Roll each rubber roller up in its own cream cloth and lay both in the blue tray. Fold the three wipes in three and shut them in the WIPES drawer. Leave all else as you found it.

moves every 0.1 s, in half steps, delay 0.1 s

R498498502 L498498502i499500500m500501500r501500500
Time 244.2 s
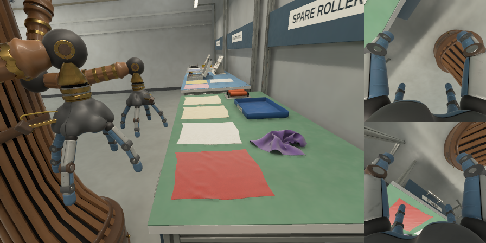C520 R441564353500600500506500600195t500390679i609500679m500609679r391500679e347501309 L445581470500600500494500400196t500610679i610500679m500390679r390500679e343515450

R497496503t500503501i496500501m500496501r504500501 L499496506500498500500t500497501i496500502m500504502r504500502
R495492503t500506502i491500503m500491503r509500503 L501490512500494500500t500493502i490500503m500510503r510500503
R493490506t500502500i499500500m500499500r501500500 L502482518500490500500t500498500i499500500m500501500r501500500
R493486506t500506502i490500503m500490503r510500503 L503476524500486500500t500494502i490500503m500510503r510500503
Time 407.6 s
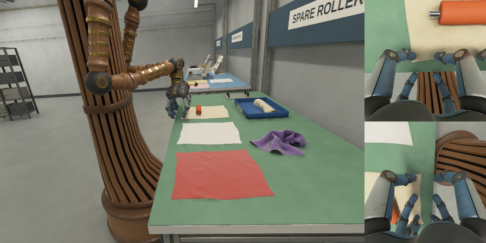C520 R488585518500600500434500575069t500456679i545500679m500545679r455500679e408523452 L490585561500600500566500425070t500544679i545500679m500455679r456500679e391520594

L496500500
R498502500 L496504500
R498506500 L498506500
R498506500 L500504502
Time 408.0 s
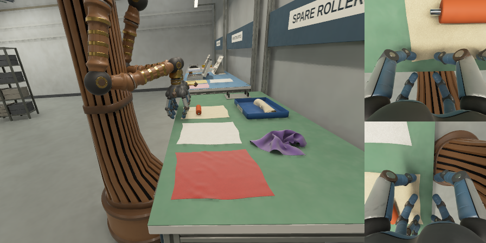C520 R487585518500600500434500575069t500456679i545500679m500545679r455500679e408523452 L490586562500600500566500425070t500544679i545500679m500455679r456500679e391519594

L498504502
hold
Lt500501500
Rr501500500
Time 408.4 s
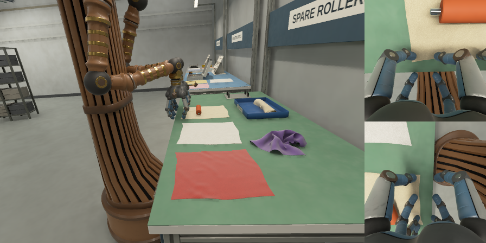C520 R487586518500600500434500575069t500456679i545500679m500545679r455500679e408523451 L490586562501600500566499425069t500544679i545500679m500456679r456500679e390519594

Rt500499500
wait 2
L500502500
Rr501501500 Li500499500m500499501
hold
R498504500
Lt500501501
R498502500
hold
Rt500500501
Lm500499500
hold
Rt500502500i498500500m500498500r502500500 Lt500498500i498500500m500502500r502500500
R500502500t500506500i495500500m500495500r505500500 Lt500495500i495500500m500505500r505500500
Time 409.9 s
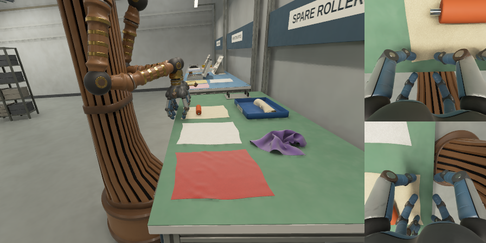C520 R487586518501600500434501575069t500456679i545500679m500545679r455500679e408523451 L490586562501600500566500425069t500544679i545500679m500455679r456500679e391519594

R502502502 L502502500
R502502502t500506500i495500500m500495500r505500500 L504504500t500494500i495500500m500506500r505500500
R502502504t500500499i495500500m500495500r506500500 L504502500t500494500i495500500m500506500r505500500
R504502506i495500500m500495500r506500500 L504502500t500494500i495500500m500506500r505500500
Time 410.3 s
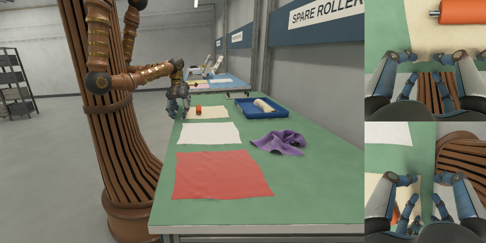C520 R488586518501600500434501575061t500460680i540500679m500540679r459500679e408523452 L490586561501600500566500425063t500540679i541500679m500458679r460500679e391520594

R504502506i495500500m500495500r506499500 L504504500t500494499i494500500m500506499r505500500
R504502502i495500500m500495500r506500500 L504502502t500494499i494500500m500506499r505500500
R502502502i495500500m500495500r506500500 L504502502t500494500i494500500m500506500r505500500
Ri495500500m500495500r506499500 Lt500495500i494500500m500505500r505500500
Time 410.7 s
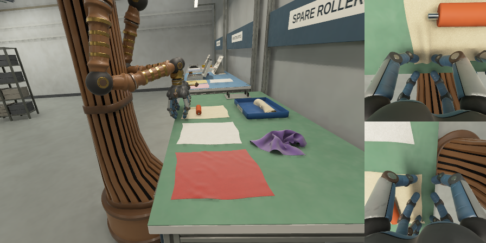C520 R489586519500600500434500575056t500459678i535500679m500534679r465501679e409523453 L491586561501600500566499425050t500534679i534500679m500464679r466500679e392520594

Ri495500500m500495500r507499499 Lt500495500i494501500m500505500r505500500
R498502498i495500500m500495500r507499499 Lt500494500i494501500m500506500r505500500
Ri494500500m500495500r508499499 Lt500494500i494501500m500505500r505500500
Ri494500500m500494500r503499499 Lt500499499i493500499m500505500r505500500
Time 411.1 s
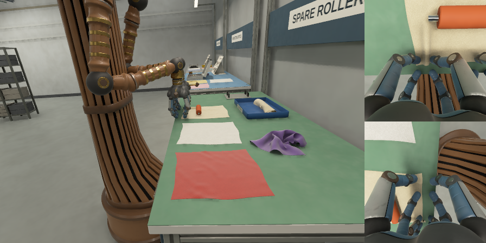C520 R489586519501600500434500575050t500459678i529500679m500529679r468501680e409523453 L492586561501600500566499425040t500530680i528500680m500471679r472500679e393520594

Ri494500500m500494500 L496504502i493500499m500506500r505500500
R498504498i494500499m500494499 L498504502i493500500m500506500r505500500
R498504498496500502500i494500500m500494500 L500502500i494500500m500506500r505500500
R500504498i494500500m500494500 L502502498500500502500i494500500m501507500r506500500
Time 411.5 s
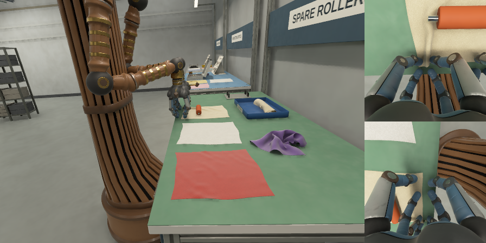C520 R489586519501600501434500575044t500459678i522500679m500522679r468501680e409523453 L492586561501600500566499425034t500530679i521500679m499476680r477500679e393520594

Ri495500500m500495500 L502502496i493500499m501507499r506500500
Ri494500499m500494499 L502502496500500502500i498501499m500507499r506500499
R500504496i494500499m500494499 L500504496m500506499r506500499
Ri495500499m500493499 L502502496m500505500r506500500
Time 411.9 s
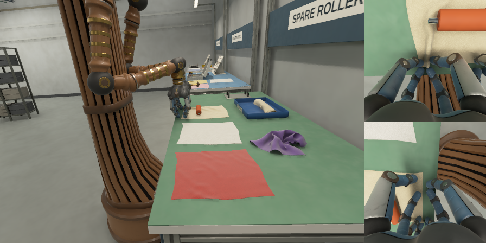C520 R490586520500600500434500575039t500459678i516500679m500518680r469501679e410523454 L493586560500600500566500425026t500529679i517499680m500484679r484500679e395521594

R500502496i495500500m500495500 Lm500505500
Ri495500500m500495500 Lm500505500r505500500
Rm500494500 Lm500506499r506500499
Ri493501501m501493500 Lm499508500r508500501
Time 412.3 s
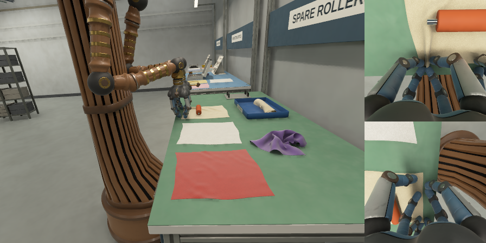C520 R490586519500600499434500575033t500459678i511499679m499512680r470501679e410524454 L493586560499600500566501425021t500529679i517500679m501488680r488500680e395521594

Ri492501501m501492501 Lm499509500r508499500
Ri491502499m501491499 L502504498m499510499r509499499
Rt500503500i493502495m501492495r506500498 Lt500497499i496500498m499508494r508499495
Rt500505499i490503493m502491493r508500497 Lt500495499i493500497m499510492r511498494
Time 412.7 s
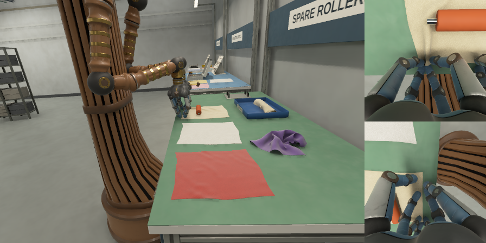C520 R490585519500600499434500575029t500459678i508497683m498508683r470500679e410523454 L493585560499600500566501425018t500529679i517500679m501491683r491502683e396521594

Ri490503494m503490493
Rt500503499i490504496m503490495r507501497 Lt500497499m498510494r509496496
R502504498500500498500i490504497m503490497 Li495499498m498512496r509496496
Rr502500500
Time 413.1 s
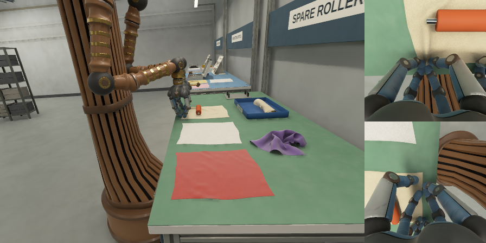C520 R490585519499600499434500575024t500463678i506496681m497507681r477500677e410524454 L493585560499600500566501425013t500524678i514501677m502491681r495504681e396521594

Rt500499502i496504499m503496499r497500503 Lt500499500r509496496
Rt500502502i500505497m503500497r499500503
Rt500503501r501500502
Rt500506500i500505497m503500497r504500501 Lm498511495
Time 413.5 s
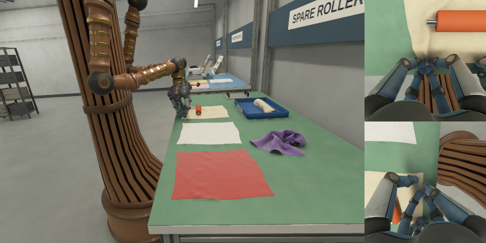C520 R490585519500600499434500575023t500464679i506495682m497506682r476500679e410524454 L493585560499600500566501425012t500523678i513502678m502493682r494505682e396521594

Rt500506500r505500500 Lr510495495
Rt500506500i496503501m502496501r506500500
Rt500506500i493503500m502493500r507500500
Rt500506500i493504499m502493499r506500499 Li496498498
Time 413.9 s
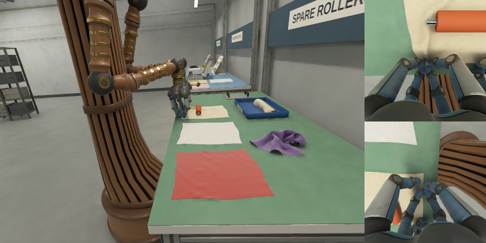C520 R490585519500600499434501575018t500471679i508496681m498508681r481500680e410524454 L493585560499600500566501425011t500524678i513502677m502493682r494506682e396521594

Rt500506500r508500499
Rt500506500r509501499
Rt500506500
R498508500t500506500r511501498
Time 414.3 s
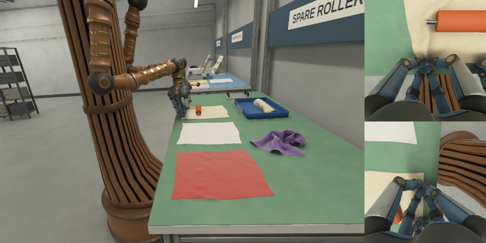C520 R490585519500600499434501575009t500478679i507495682m498507682r484499682e410524454 L493585560499600500566501425011t500524678i513502677m502493682r494506682e396521594

Rt500506499r512501498
Rt500507499r507501497 Lt500496498i493498496m499515493r514494493
R496506498t500507499i495504498m501495498r505501496 L500504500i492498496m499516492r515494492
R496504498t500507499 L500502500
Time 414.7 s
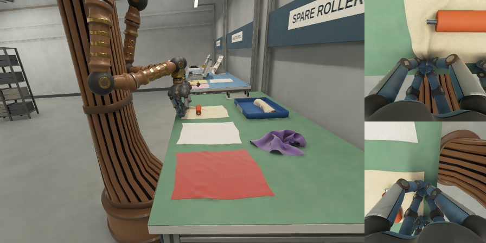C520 R490585520501600500434501575006t500483680i508497683m499509683r488498683e410523454 L493585560499600500566501425011t500523678i512502677m501493682r494506682e396521594

Rt500508498 Lt500496498i492498496
Rt500509498 L498500502r515494492
R498502500t500509498
Rt500510497 L498502500
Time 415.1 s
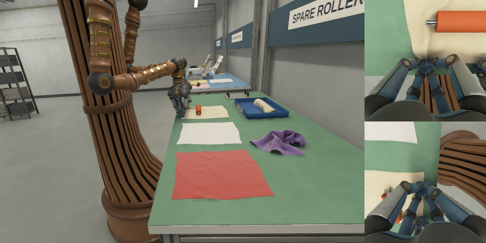C520 R490585519500600500434501575003t500486681i509499683m498509683r487498682e410524454 L493585560499600500566501425010t500523677i512502677m502493682r495506682e396521594

R496502502t500511498
Rt500510497i490500495m502490495r510501495
Rt500511493i484499492m502484492r515501492
R498502504t500513491i479499489m502479489r519501490
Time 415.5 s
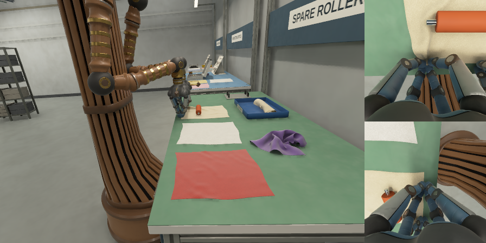C520 R490585519500600499434501575001t500490683i510501684m498510684r486499682e410524454 L493585560499600500566500425010t500523677i512503677m501493682r495506682e396521594

Ri479499490
Rm502482491
hold
hold
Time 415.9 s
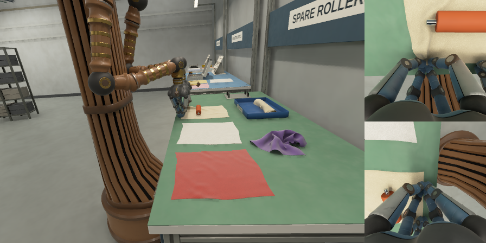C520 R490585520500600499434501575000t500489682i509500683m498507682r487497681e410524454 L493585560500600500566500425010t500523677i512503677m502493682r495506682e396521594

R498496500
R498492500502500500500t500513493
R498494500504500500500t500503496i492500495m503493496r507503494
Rt500486499i514500499m503516500r484503500
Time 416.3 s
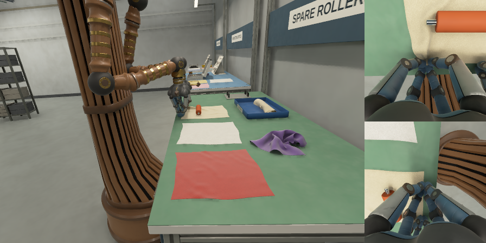C520 R490584520500600500434500575000t500489682i509500683m497508683r487497681e410524454 L493585560499600500566500425010t500523677i512503677m501493682r495506682e396521594

R498498498502500500500t500474498i530500496m503531497r475503500
R496498498502500500500t500476499i529501497m503530498r474502499
R496500498504500502500t500482499i529500500m501529500
R496500498504500502500i512500499m500513498
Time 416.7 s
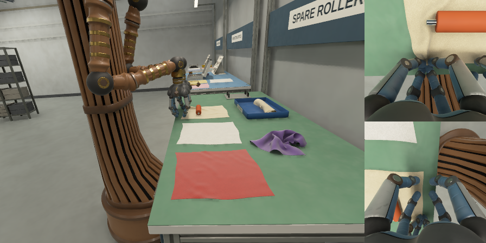C520 R490584519500600502434498575048t500464680i533500680m500533681r465500680e409523453 L493585560499600500566500425010t500523677i512503677m501493682r495506682e396521594

R496498496504500500500
R496498496504500500500i500500498
R496500498504500502500
R496500498504500502500
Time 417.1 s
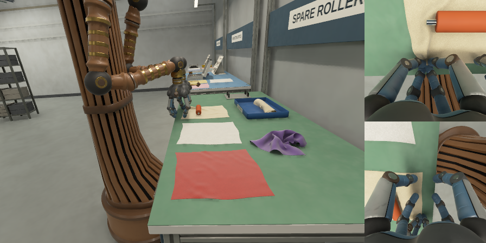C520 R489584519499600505434495575062t500459679i540500679m500541678r460500679e408523452 L493585560499600500566500425010t500523677i512503677m502493682r495506682e396521594

R496500498504500500500
R496498498504500500500
R496498498
R496500498504500502500
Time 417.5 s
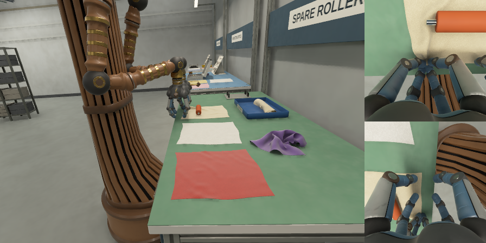C520 R489584518498600508434493574062t500459679i541500679m500541678r460500679e407522451 L493585560499600500566500425010t500523677i512503677m502493682r495506682e396521594

R496500498
R496500498504500500500
R496498498504500500500
hold
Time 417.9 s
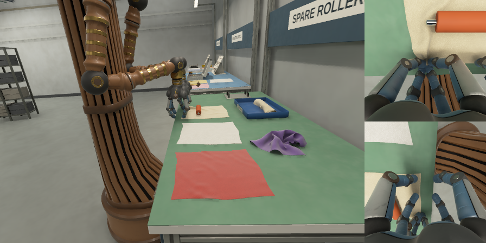C520 R488584518498599511434490574062t500459679i541500679m500541678r460500679e405522450 L493585560499600500566500425010t500523677i512503677m501493682r495506682e396521594

R498498498502500500500
hold
R498502500502500500500
R498504500
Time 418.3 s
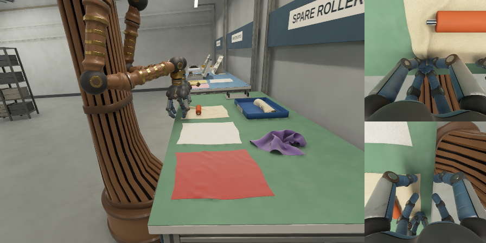C520 R488584518498599512434489574062t500459679i541500679m500541678r459500679e405522450 L493585560499600500566500425010t500523677i512503677m502493682r495506682e396521594

R498506500
R498506500
hold
hold
hold
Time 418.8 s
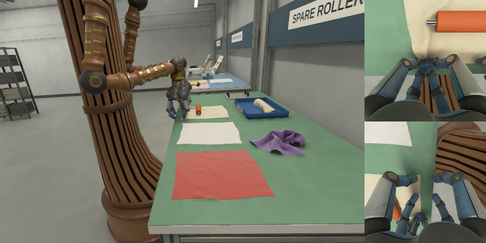C520 R488585517498599513434489574062t500460679i541500679m500541678r459500679e404521449 L493585560500600500566500425010t500523677i512503677m502493682r495506682e396521594

hold
hold
Rt500499500
hold
hold
R498504502
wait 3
R498502504
R498502508
R499502510t500499501
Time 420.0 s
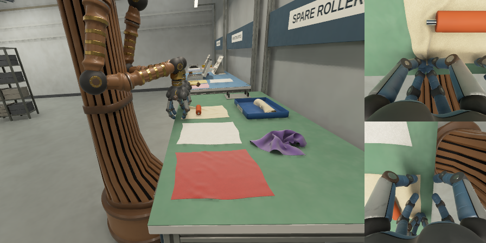C520 R488585518498599512434489574062t500459678i541500679m500541678r459500679e404521449 L493585560500600500566500425010t500523677i512503677m502493682r495506682e396521594

R499502512
R499502512
R499502512
R499502512
